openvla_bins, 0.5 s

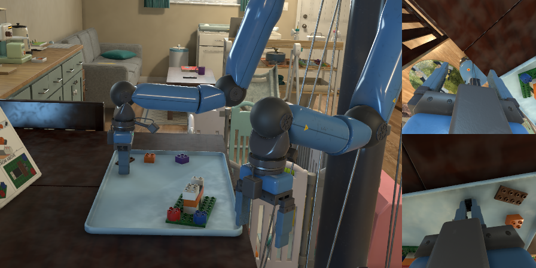R -225 102 1434, -4 95 29, -6 -30 95, 15. L 117 183 943, -4 95 29, -64 -25 73, 94. Base. Camera 547, 4 -96 -29

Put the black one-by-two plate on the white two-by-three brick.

129 129 128 127 128 129 83 128 128 128 128 128 128 255 128 128 128
